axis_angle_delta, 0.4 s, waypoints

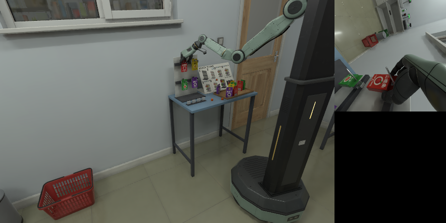R 666 516 356, 59 14 -80, -23 97 0, 34, tips 19 21 149, 19 92 150, 8 54 76, -13 51 67. Base. Camera -875 985 622, 89 -16 -43, -21 -98 -8

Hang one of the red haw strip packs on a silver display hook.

position: 0.2 0.0 -0.1; rotation: 0.43 -0.90 0.01 0.3; gripper: 1.8; thumb: 0.0 0.5 -0.1; index: 0.0 -0.5 -0.1; middle: 0.0 0.0 0.0; ring: 0.0 0.0 0.0
